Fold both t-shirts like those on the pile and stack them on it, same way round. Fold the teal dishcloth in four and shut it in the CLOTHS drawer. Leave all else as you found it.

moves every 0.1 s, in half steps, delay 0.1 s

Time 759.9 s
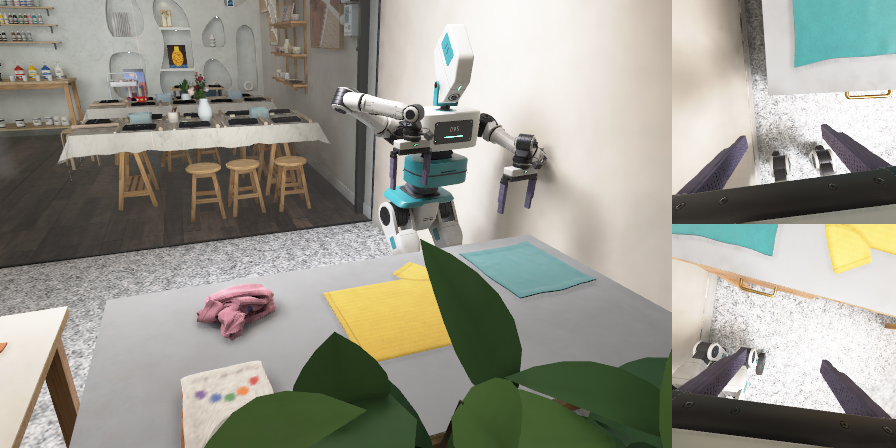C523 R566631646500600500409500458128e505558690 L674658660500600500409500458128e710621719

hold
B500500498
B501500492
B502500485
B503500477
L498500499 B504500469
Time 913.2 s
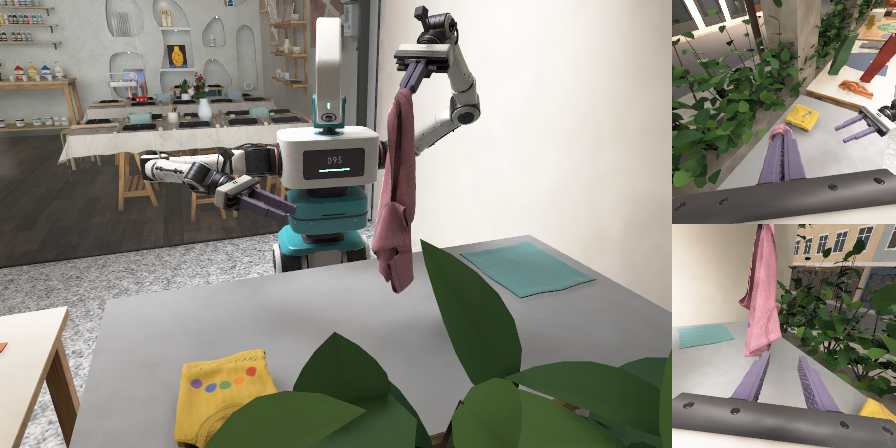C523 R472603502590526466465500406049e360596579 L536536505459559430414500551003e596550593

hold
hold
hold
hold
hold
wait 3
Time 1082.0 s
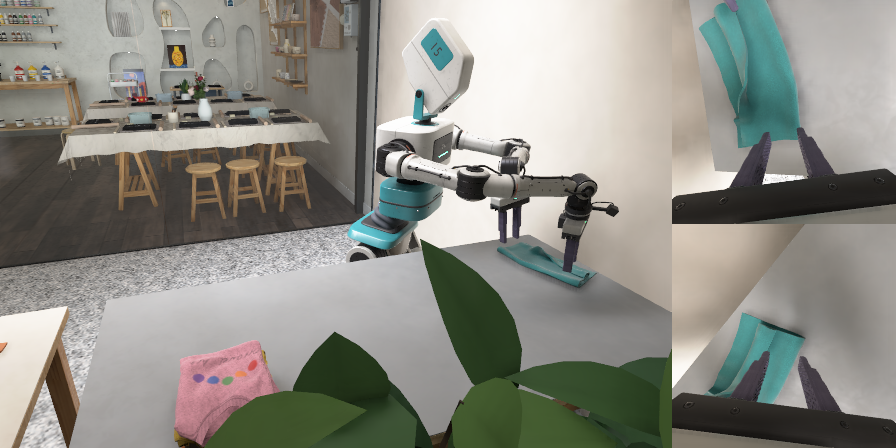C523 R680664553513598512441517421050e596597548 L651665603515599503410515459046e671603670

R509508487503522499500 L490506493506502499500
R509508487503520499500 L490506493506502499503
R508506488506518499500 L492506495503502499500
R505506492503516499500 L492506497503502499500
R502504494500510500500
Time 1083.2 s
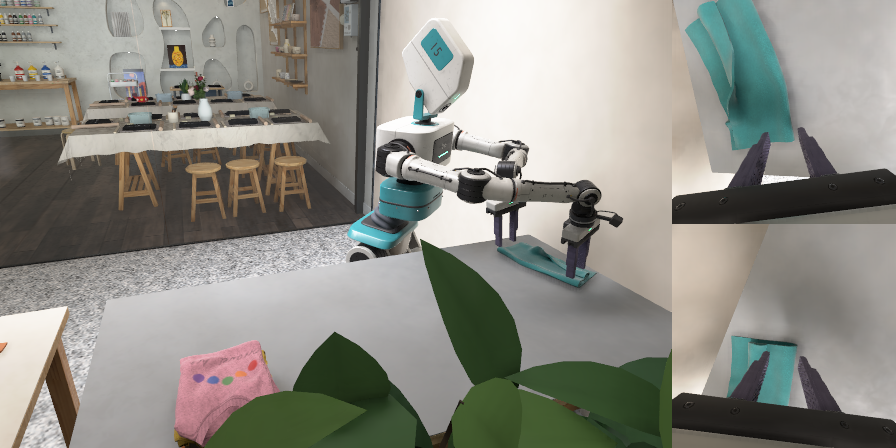C523 R682667549516598513423520439050e597599550 L647667601516598507409518462049e668603665

R499516502 L503516499
R499518502 L502520501e502502504
R498520499 L502522501
R498522499 L503522499
R499522502 L503522499
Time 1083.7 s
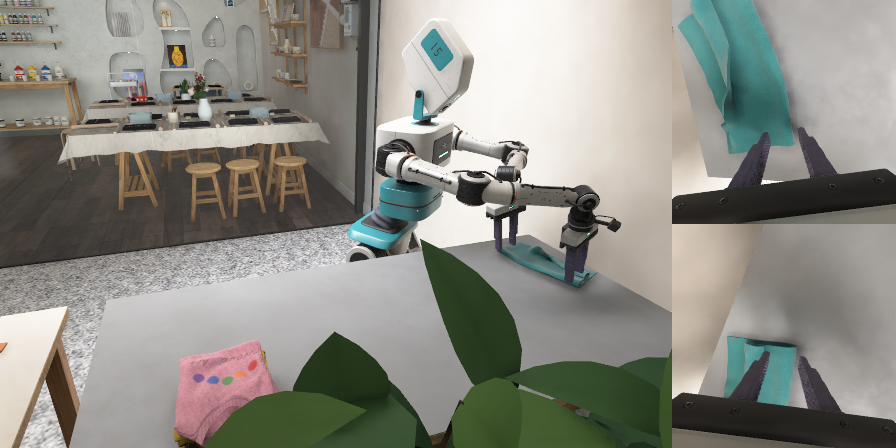C523 R682671549516598513424520439050e597601550 L648671601516598507409518462049e668604665

R501520503 L502520501
R501516503 L502516501
R500512500500500500491 L502512501500500500493
R500506500 L503508499
R502502504500500500484 L504504501500500500486
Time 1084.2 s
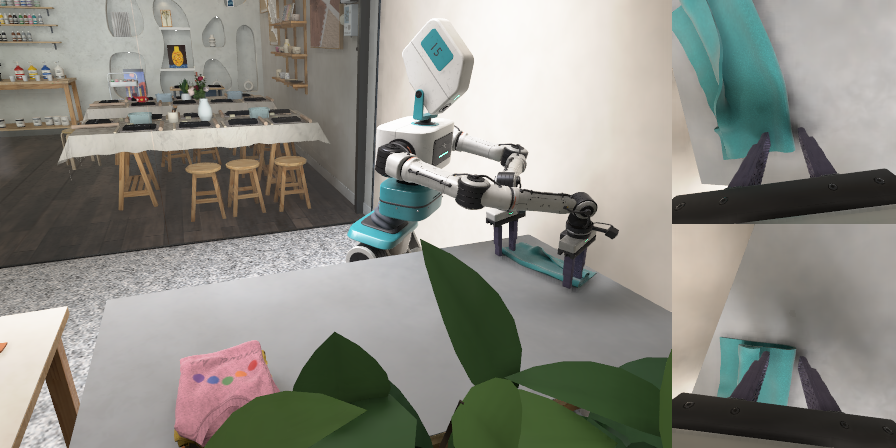C523 R682676550516598513423520439050e597604550 L648676602516598507409518462049e668607666

R504502505 L505500503
R503502502500500500492 L505500503500500500492
R503502502 L504502501
R503502502500500500493 L504502501500500500493
R505502503 L503502502
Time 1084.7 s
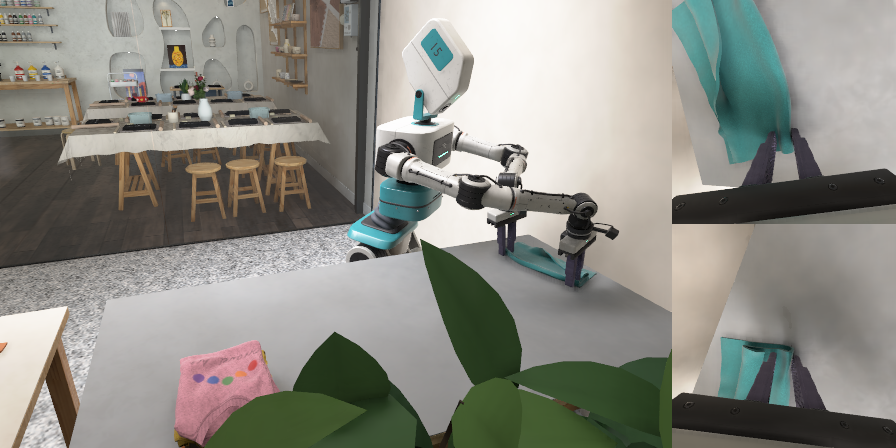C523 R683677550516598513423520439026e598604551 L650677602516598507409518462027e668607666

R505502503500500500493 L503502502500500500493
R503504502 L506504502
R503504502500500500495 L506504502500500500493
hold
R503504502 L503504502
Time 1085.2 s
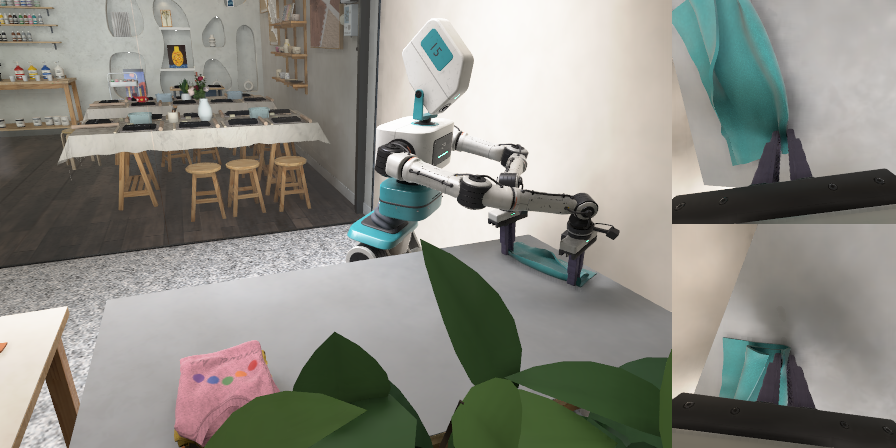C523 R684677551516598513424521439010e599604552 L651677602516598507409518462013e669607667

R502504501500500500495 L503504502500500500494
R502504501500500500495 L503504502500500500494
hold
hold
hold
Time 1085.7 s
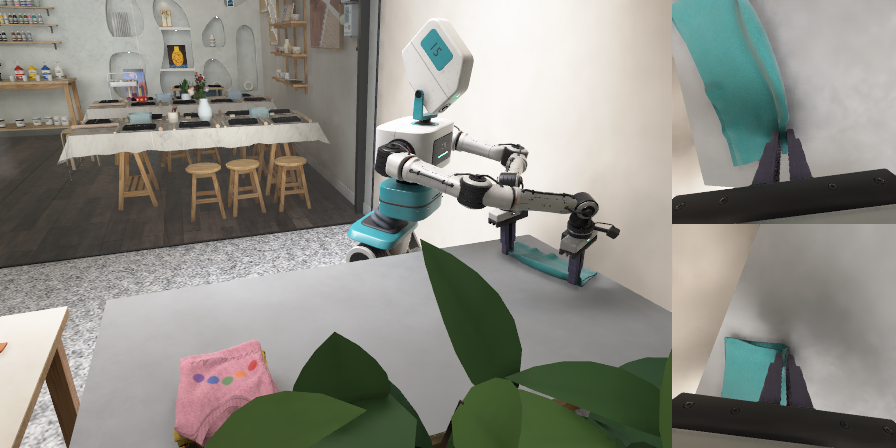C523 R684676551516598513424521439007e599604552 L651677603516598506409518462012e669607667

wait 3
R497502498501502498500e492494490 L498500499
R492498497502504497500 L496496499501500498500
R490496493502504497500 L493494500
R488492492504506498500 L491490499499500497500
R484490492504506498500 L489488498501500496500
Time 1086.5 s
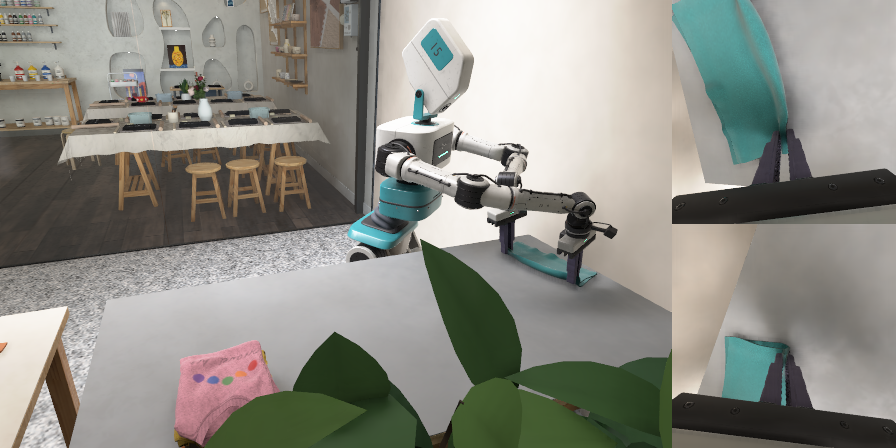C523 R682675551519597514422524442006e595603548 L650675602518598507409519462012e669606666

R482488491503508495490 L488488497501500496500
R482488491504508493500 L485488497499498494500
R481490490504508493500 L487490498499498494500
R478492490504508493500 L485494497501500496500
R476494489504508493500 L483496496501500496500
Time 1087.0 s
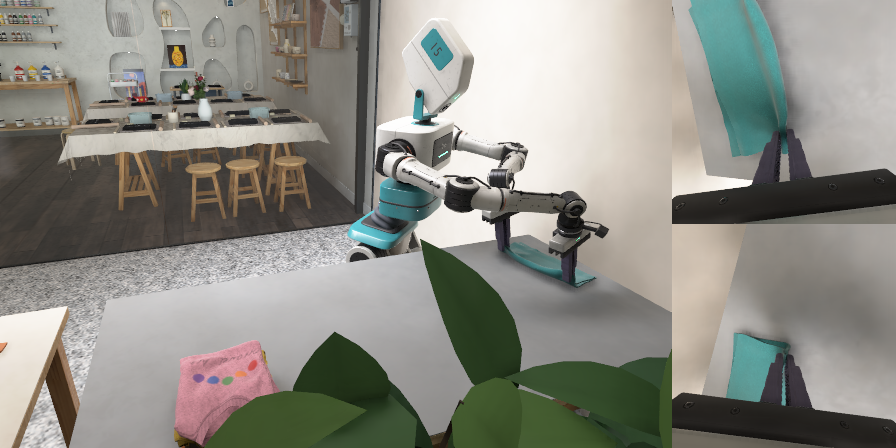C523 R677672548526595515420530449005e584603540 L646673602523597507411523461012e667605663

R474498488506510494500 L483498496501500496500
R474500488507510493500 L483502496501500496500
R474504488504508493500 L483504496501500496500
R474504488503506492500 L485506497501500496500
R475506491504506493500 L485506497501500496500
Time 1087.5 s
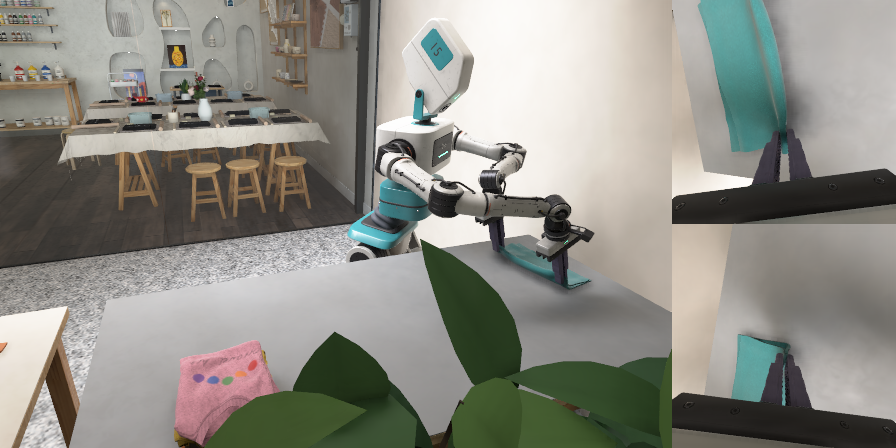C523 R670672545533593517418537456005e575604535 L642673601527596507412527461012e664605660

R478508490504508493500 L485506497
R479508491504506493500 L486508496502500497500
R479510491503504495500 L488508497
R484510492502504497500 L489508498499500497500
R487508494502504497500 L491508499
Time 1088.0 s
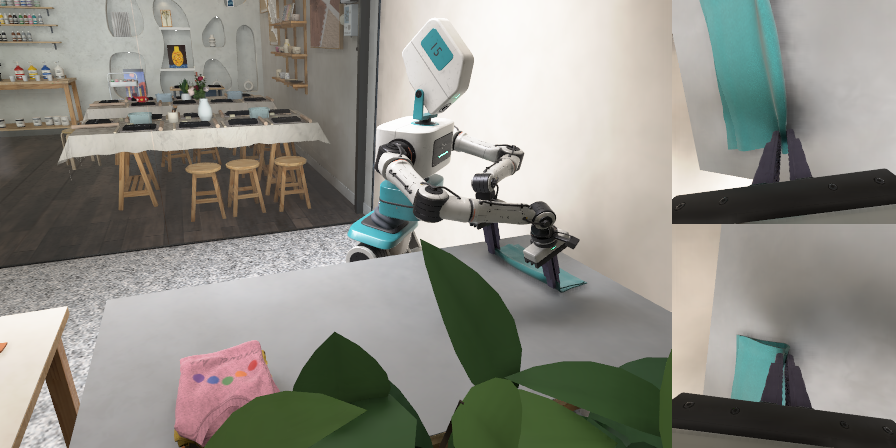C523 R664675542539590518418543462005e564606532 L638675600530595508413530462012e661606656

hold
R497502498
hold
hold
R498502499499502502529 L500500500500500500522
hold
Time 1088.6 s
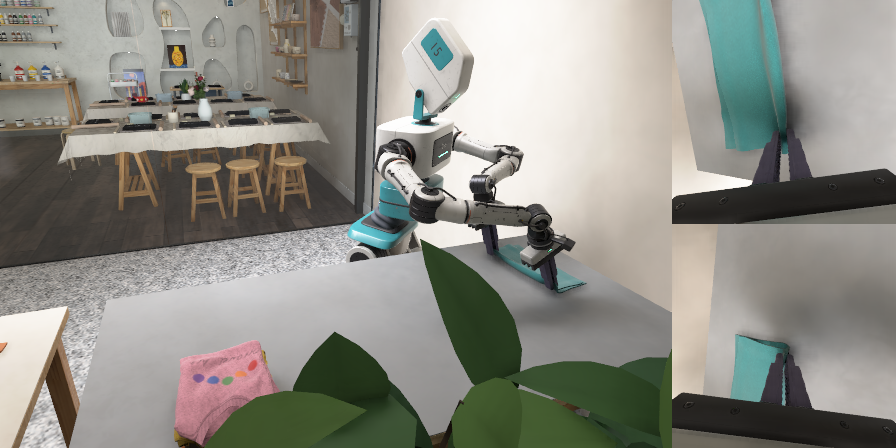C523 R663675542540590518418544463005e561607531 L637676600530595507413531461012e660606656

R500502500500500500500
Re503496499
hold
hold
R500500500
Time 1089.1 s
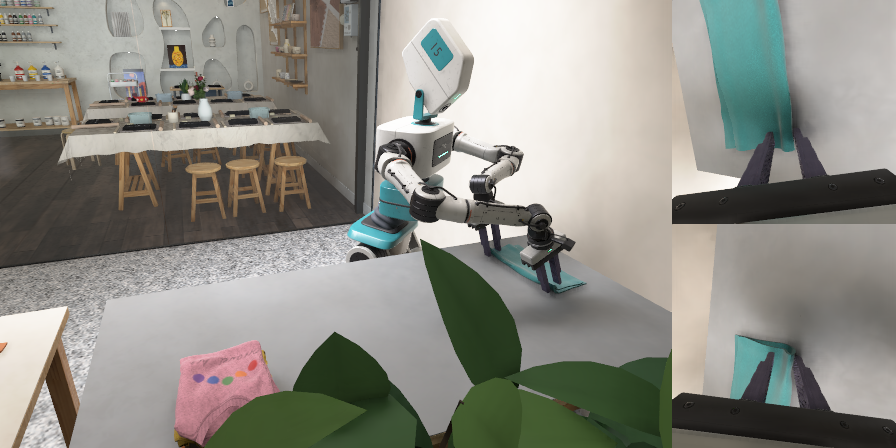C523 R663675542540590518418544463034e561606531 L637676600530595507413531461034e660607656

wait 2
R500496500 L500498500
R500492500 L498494499
R500490500 L498492499
R498488499500498500500 L498492499
R496484499497496501500 L497488498
R494482498496496502500 L497486498499500502500
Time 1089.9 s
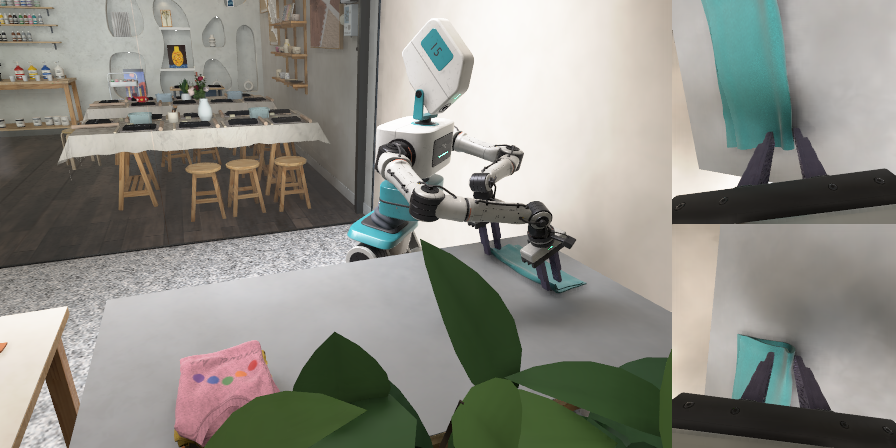C523 R663673541540590518418544463034e561605531 L637674600530595507413531461034e660606656

R494482498496494502500 L497484501498502503500
R496480499495494504500 L497482501498502503500e507486504
R494480501495494504500 L496482499498502503500e508476505
R495482504495494504500 L497482501497502505500e508476505
R496484502495494504500 L497482501497502505500e511478509
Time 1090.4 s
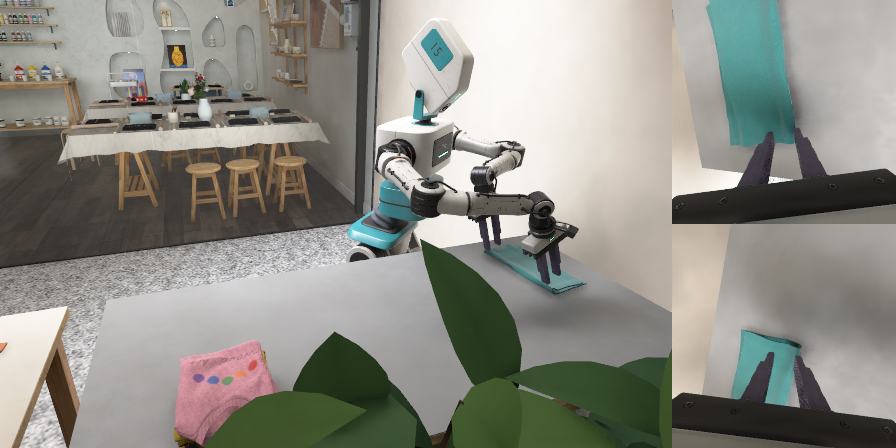C523 R661667541536592516419539456034e561603531 L636669599527596505411527462034e661602656

R497484505495488504504 L499482502498506503500e509480508
R497488508492480504500 L501482503498512503500e509484508
R498488511491474503506 L501480506496518502500
R499488516489472505500 L505480511497522501500
R500488522489472505505 L512480515497526501503
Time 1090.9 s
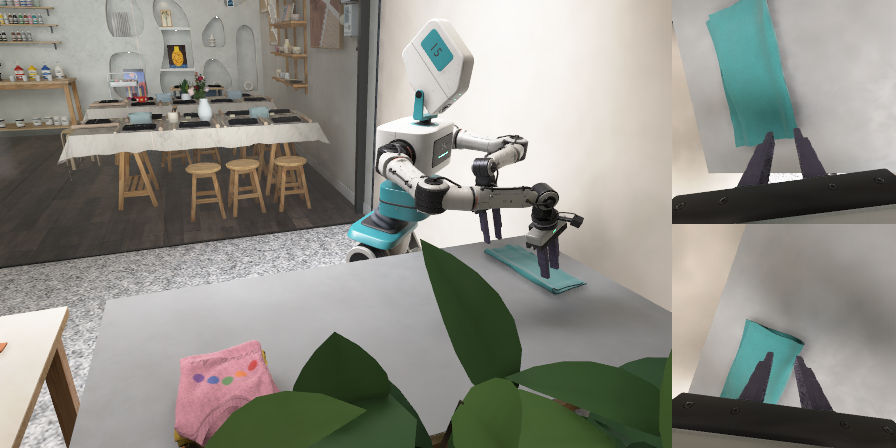C523 R660663543530594515427533440040e564600531 L636663601525597499407524472034e665597660

R501490527489472505500e524482506 L517480518496528502500
R503490528489470505503 L519480522496528502504
R504490531489470505500 L522480529497528501500
R502492530488470507500 L523480530497528501500
R502494533487470506500 L525482531499530502500
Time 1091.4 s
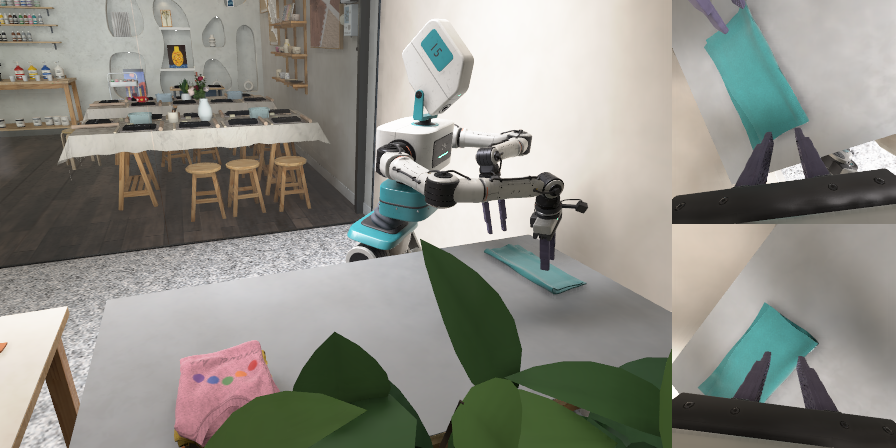C523 R661661551522597512446522419045e571597533 L641658607522597489403522497038e672594671

R504496534488470504504 L527484532499530502500
R504496531489470505500 L525484531496528502500
R503498528489470505500 L525486528497528501500
R501500527492470504500 L523490527497528498500
R500502526494470506504 L522490524496526495500
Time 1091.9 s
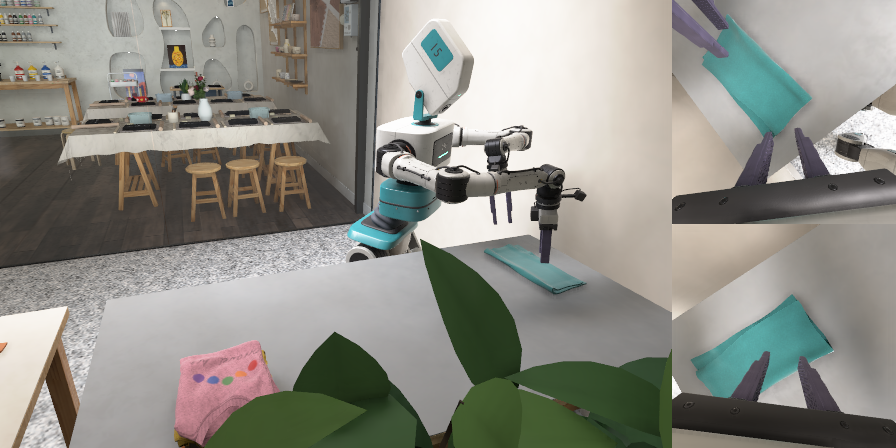C523 R661660560514599506472510405049e578595536 L648653615517597480405522524038e680593688

R502502526497472505500 L522490524497526493500
R503504524497474505500 L522490524497526493500e508488550
R502506523495474504500 L522492524497524493500
R501506524495474504500 L521492523494522494500
R500508522497474505500 L519492522494522494500
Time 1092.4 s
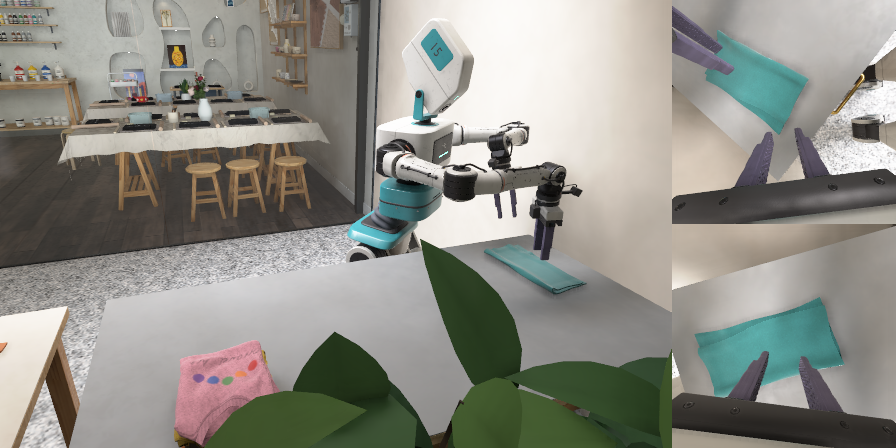C523 R662661567508600505498505400053e584594540 L654651622517595472416529546038e682592703

R501508520497476505504 L519494522497522493500
R501508520496476502500 L517494521497522493500
R501510520496478502505e517496511 L517494521497520493500
R501510517497480505500e517496514 L517496521496520495500
R502510516498480503500e516500513 L517498518498518496500
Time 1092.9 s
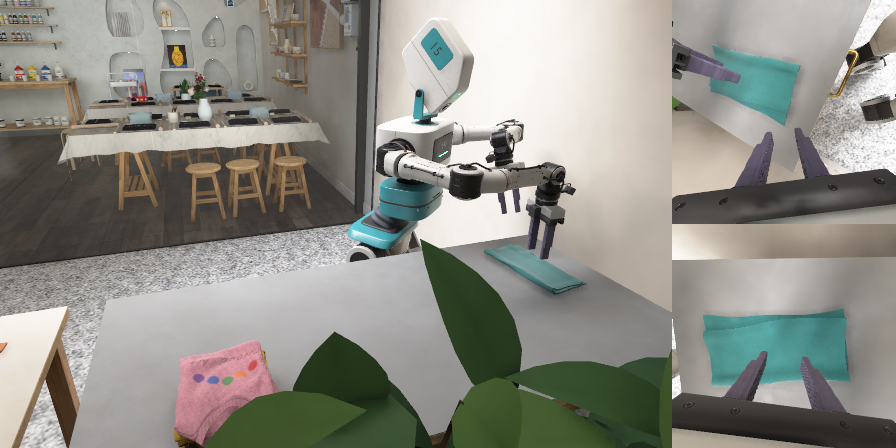C523 R662663572503600503521502402058e589594543 L659649628516592465429536561038e682592717

R501510517496480502500 L515498517499516494500
R500508514496482502500 L513496516497516493500
R501510513498484503500 L512498515496516495500
R501508510499488502503 L510500511498510499500
L505500503500504500500
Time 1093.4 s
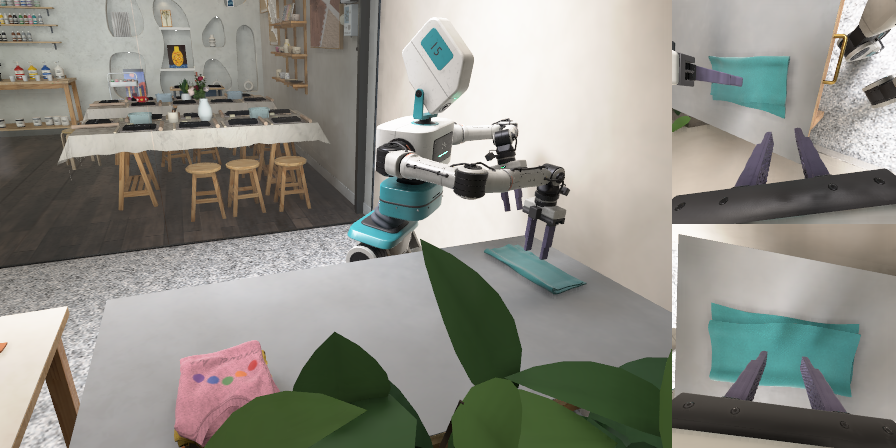C523 R662666577500600500537500407058e593595546 L663648633515591460441540570038e680593729

hold
L500500500
hold
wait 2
R500506500
R499514502
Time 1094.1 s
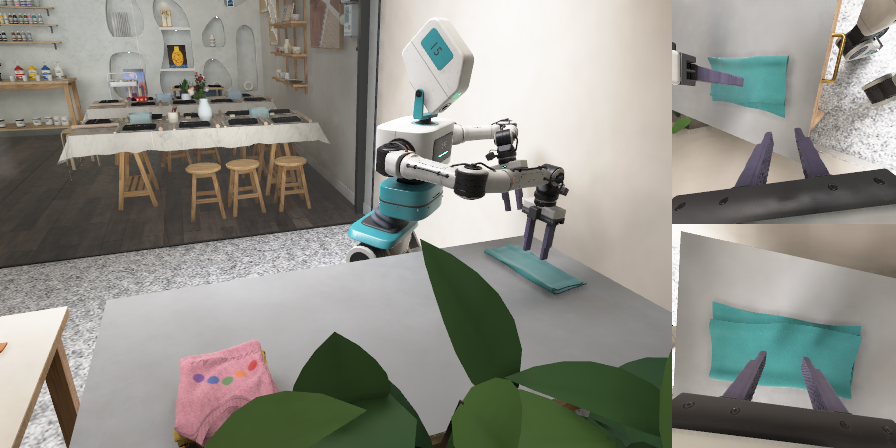C523 R662666577500600500538500408061e593595546 L663648633514591460442540571038e680594730

R499520502500498500500
R499522502
R497526501500498500500
R496528502
R497526501500498500500
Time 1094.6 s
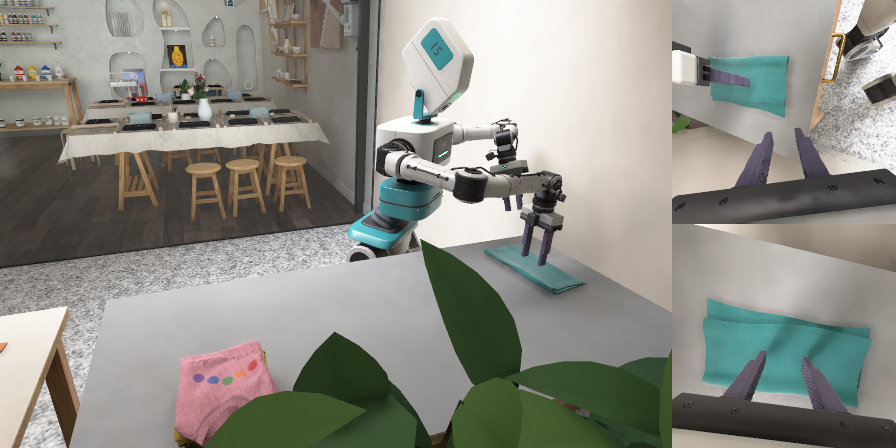C523 R662672577500600500540500408061e593598547 L663648633514591460442540571038e680594730

R499524502
R499520502
R499514502
R497510501500498500497
hold
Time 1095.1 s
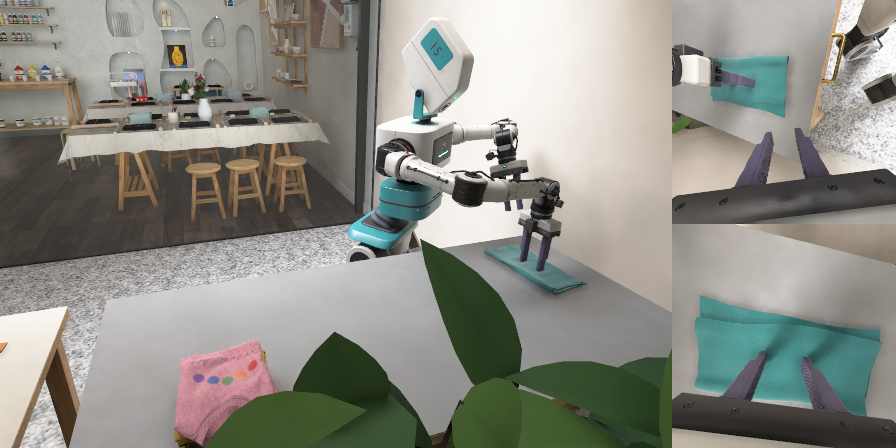C523 R662677577500600500540500409061e593601547 L663648633514591460442540571038e680594730

hold
R499508502500500500496
hold
hold
hold
R498506499502500501496
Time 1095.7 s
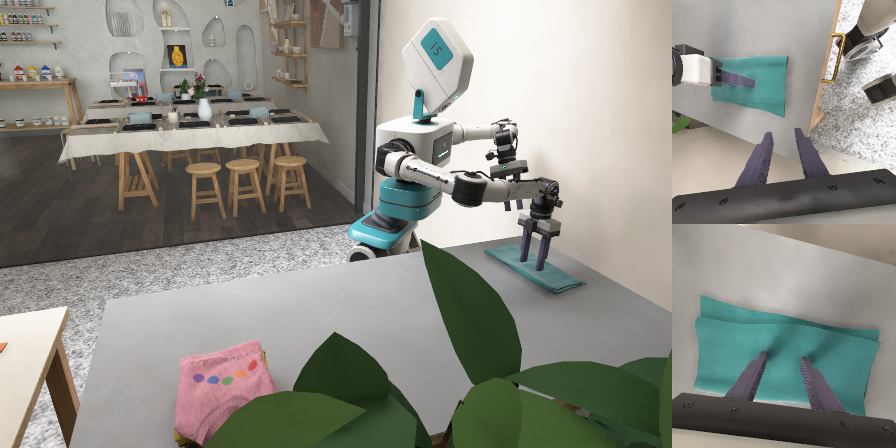C523 R662677577501600500541499409057e593601547 L663648633514591460442540571038e680594730

hold
R498508499
hold
R498508499499500502494
hold
